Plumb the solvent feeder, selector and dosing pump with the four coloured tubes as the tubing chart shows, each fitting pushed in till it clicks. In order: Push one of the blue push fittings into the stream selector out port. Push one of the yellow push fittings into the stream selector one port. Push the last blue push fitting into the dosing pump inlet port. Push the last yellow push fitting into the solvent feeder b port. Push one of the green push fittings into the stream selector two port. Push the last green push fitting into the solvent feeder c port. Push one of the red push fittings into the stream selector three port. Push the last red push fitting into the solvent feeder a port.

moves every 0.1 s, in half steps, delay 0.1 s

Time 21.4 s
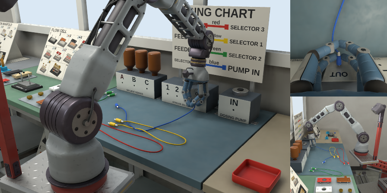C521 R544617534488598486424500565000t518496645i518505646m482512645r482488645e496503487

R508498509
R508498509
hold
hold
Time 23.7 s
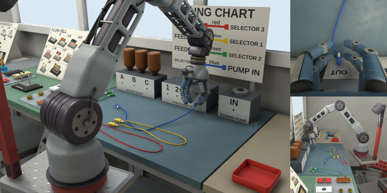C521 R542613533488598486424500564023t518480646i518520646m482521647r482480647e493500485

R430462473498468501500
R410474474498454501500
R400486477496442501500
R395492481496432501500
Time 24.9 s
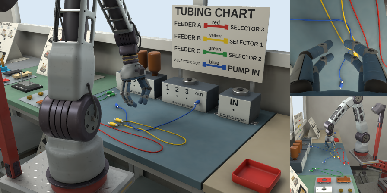C521 R484610521514597482419501442023t518480646i518520646m482521647r482480647e456482468

R434536490498448501500
R455532493498460501500
R476522497500474500500
R490510498500488500500
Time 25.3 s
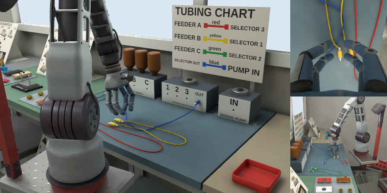C521 R474616519519597486440500420023t518480646i518520646m482521647r482480647e452482469

hold
hold
R503512500t500501500i500499500m500498500r500502500
R507526499t500501500m500499500r500501500
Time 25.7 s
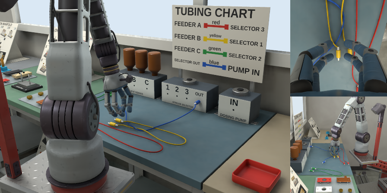C521 R473617519519597486441500419023t518480646i518520646m482520647r482480647e452482470

R507538499t500507498i500489497m500489497r500511497
R504538499t500501500i500499500m500499500r500501500
R503532500t500501499i500498499m500497499r500503499
R502522499t500509497i500488495m500487495r500513495
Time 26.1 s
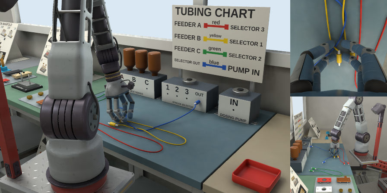C521 R475624519519597486441500419016t518483646i518515645m482516646r482484646e454484476

R500512500t500499501i500501501m500501501r500499501
Rt500500501i500499500m500498500r500502500
Rt500503499i500495498m500490497r500510497
Rt500514493i500480490m500479490r500521490
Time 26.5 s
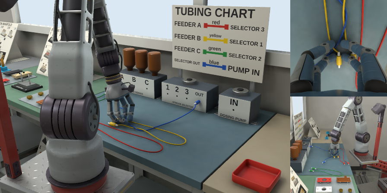C521 R475625519519597486441500419008t518486645i518511644m482513645r482487645e454485477

Rt500522488i500470482m500467481r500532481
Ri500477485m500467480r500532480
Rt500515491i500479487m500468481r500532481
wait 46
R500508500
R500512500
hold
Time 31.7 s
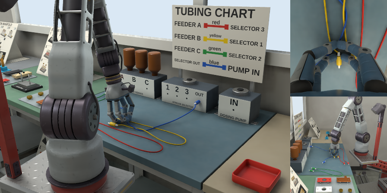C521 R475626519519597486441500419000t518492642i518502640m482511644r482489644e454485477

hold
R500500500
R500488500
R500478500
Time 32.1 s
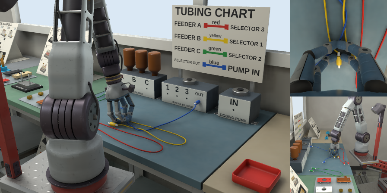C521 R475625519519597486441500419000t518492642i518502640m482511644r482489644e454484476

R500472500
R500472500
R500474500
R500484500
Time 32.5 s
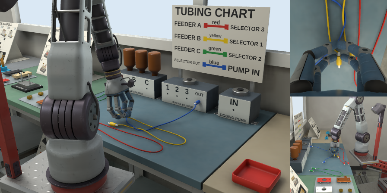C521 R475619519519597486441500419000t518492642i518502640m482511644r482489644e453483472

hold
R500500500
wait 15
R505490506
R510478512500502500500
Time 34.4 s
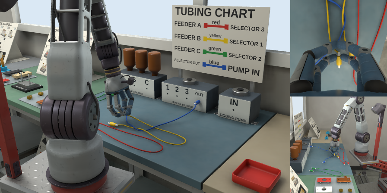C521 R475619519519597486441500419000t518492642i518502640m482511644r482489644e453482471

R518466519501512502500
R526462528501524502500
R538464539500540500500
R545472551500552500500
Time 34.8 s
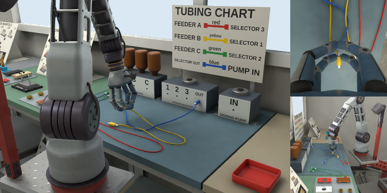C521 R479612523517597485432500427000t518492642i518502640m482511644r482489644e454482470

R552484556500562500500
R555492556500570500500
R556502557500572500500
R555508556502574499500
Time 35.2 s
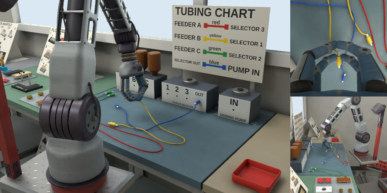C521 R489609534508597478407500464000t518492642i518502640m482511644r482489644e462487481

R553514557502574499500
R555514556503572500500
R553518554501572502500
R551518551500572500500
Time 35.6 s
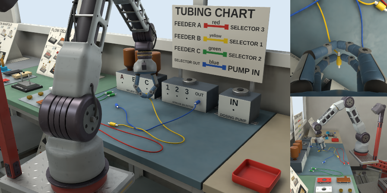C521 R499611546497597478401500514000t518492642i518502640m482511644r482489644e472495491

R543520548502568499500
R535518539502560499500
R526516528502548499500
R520512520502534499500
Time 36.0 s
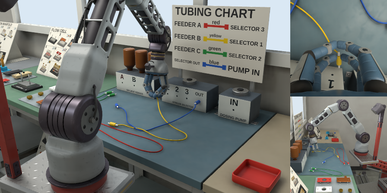C521 R507615555488597481418500557000t518492642i518502640m482511644r482489644e479502498

R511506509503518500500
hold
hold
hold
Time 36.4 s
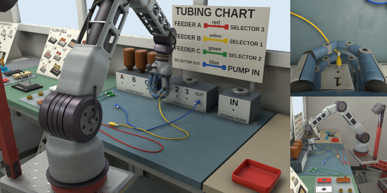C521 R509616557485598484425500566000t518492642i518502640m482511644r482489644e480502498

hold
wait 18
R507500505
R514498507
R515500508
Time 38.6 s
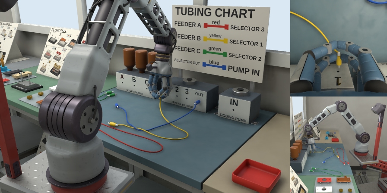C521 R510616557485598484425500566000t518492642i518502640m482511644r482489644e481503499

R509498508
R508500509
R506500508
R508500509
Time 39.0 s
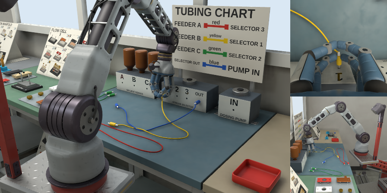C521 R512616559485598484425500566000t518492642i518502640m482511644r482489644e482504500

R508500509
R509500511
R509500511
R512498514
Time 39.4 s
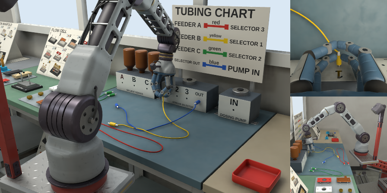C521 R513616560485597483425500566000t518492642i518502640m482511644r482489644e483506501

R513500515
hold
R506500508
R501500502
